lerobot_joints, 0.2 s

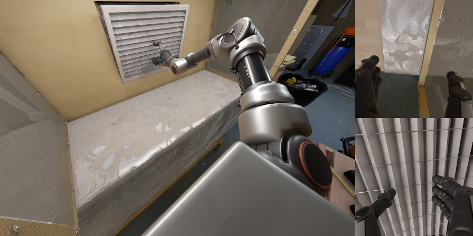R joints -58 138 16 67 -51 -38 8, 850 -485 291, 99 1 11, 11 1 -99, 71, tips 0 -45 145, 23 43 147, 0 43 146, -23 43 146. L joints 120 40 -107 78 -69 98 -55, 582 261 270, 0 0 -100, 0 -100 0, 126, tips 0 76 145, 23 -74 147, 0 -74 147, -23 -74 147. Torso joints 666. Camera 114 -53 519, 55 -46 -70, -64 -77 0
{"right_j1.pos": -58.4, "right_j2.pos": 137.9, "right_j3.pos": 15.6, "right_j4.pos": 67.2, "right_j5.pos": -50.6, "right_j6.pos": -38.1, "right_j7.pos": 8.0, "right_grip.pos": 56, "right_thumb_x.pos": 0.0, "right_thumb_y.pos": -45.1, "right_thumb_z.pos": 144.7, "right_index_x.pos": 23.0, "right_index_y.pos": 43.3, "right_index_z.pos": 146.6, "right_middle_x.pos": 0.0, "right_middle_y.pos": 43.4, "right_middle_z.pos": 146.5, "right_ring_x.pos": -23.0, "right_ring_y.pos": 43.4, "right_ring_z.pos": 146.4, "left_j1.pos": 120.2, "left_j2.pos": 40.3, "left_j3.pos": -107.3, "left_j4.pos": 77.7, "left_j5.pos": -68.5, "left_j6.pos": 97.7, "left_j7.pos": -54.5, "left_grip.pos": 100, "left_thumb_x.pos": 0.0, "left_thumb_y.pos": 75.7, "left_thumb_z.pos": 144.9, "left_index_x.pos": 23.0, "left_index_y.pos": -74.0, "left_index_z.pos": 146.6, "left_middle_x.pos": 0.0, "left_middle_y.pos": -74.0, "left_middle_z.pos": 146.6, "left_ring_x.pos": -23.0, "left_ring_y.pos": -74.0, "left_ring_z.pos": 146.6, "t1.pos": 665.6}

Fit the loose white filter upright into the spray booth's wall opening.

{"right_j1.pos": -59.7, "right_j2.pos": 139.8, "right_j3.pos": 15.9, "right_j4.pos": 63.8, "right_j5.pos": -50.8, "right_j6.pos": -34.5, "right_j7.pos": 10.2, "right_grip.pos": 56, "right_thumb_x.pos": 0.0, "right_thumb_y.pos": -45.5, "right_thumb_z.pos": 144.4, "right_index_x.pos": 23.0, "right_index_y.pos": 43.0, "right_index_z.pos": 146.5, "right_middle_x.pos": 0.0, "right_middle_y.pos": 43.2, "right_middle_z.pos": 146.5, "right_ring_x.pos": -23.0, "right_ring_y.pos": 43.6, "right_ring_z.pos": 146.5, "left_j1.pos": 120.0, "left_j2.pos": 40.1, "left_j3.pos": -107.3, "left_j4.pos": 77.4, "left_j5.pos": -68.5, "left_j6.pos": 97.7, "left_j7.pos": -54.8, "left_grip.pos": 100, "left_thumb_x.pos": 0.0, "left_thumb_y.pos": 75.7, "left_thumb_z.pos": 144.9, "left_index_x.pos": 23.0, "left_index_y.pos": -74.0, "left_index_z.pos": 146.6, "left_middle_x.pos": 0.0, "left_middle_y.pos": -74.0, "left_middle_z.pos": 146.6, "left_ring_x.pos": -23.0, "left_ring_y.pos": -74.0, "left_ring_z.pos": 146.6, "t1.pos": 665.6}
